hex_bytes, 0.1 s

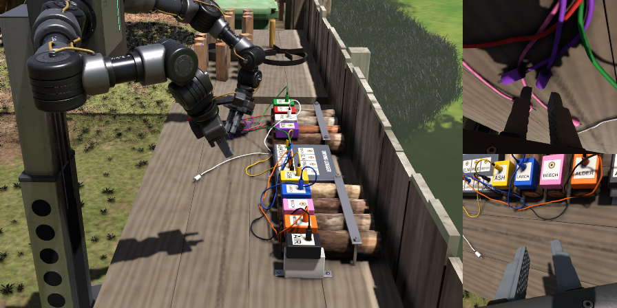R -15 556 1252, 35 85 40, 30 30 -90, 27. L -6 811 1997, -35 85 -39, 75 0 -67, 21. Base. Camera 1701, 0 42 91, 100 0 0

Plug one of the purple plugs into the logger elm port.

800800800800800800C23831801830800800800D02800800800
